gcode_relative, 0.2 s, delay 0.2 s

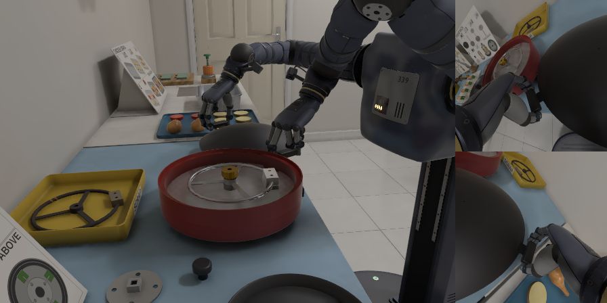R 461 -336 57, 0 0 -100, 96 26 0, 50, tips 15 14 124, 24 79 125, 6 79 125, -10 41 58, -21 41 53. L 376 -35 56, 0 0 -100, -96 -27 0, 50, tips 15 -14 124, 24 -79 125, 6 -79 125, -10 -40 58, -21 -40 53. Base. Camera 735 685 376, -26 -89 -36, -95 30 -4

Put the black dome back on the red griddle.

T1 G91 G1 X-0.4 Y-0.3 Z1.4 A0.0 B0.0 C0.0 S35.6
T1 M100 (little) -0.3 0.8 -0.9
T2 G91 G1 X-0.1 Y0.8 Z1.7 A0.0 B0.0 C0.0 S35.4
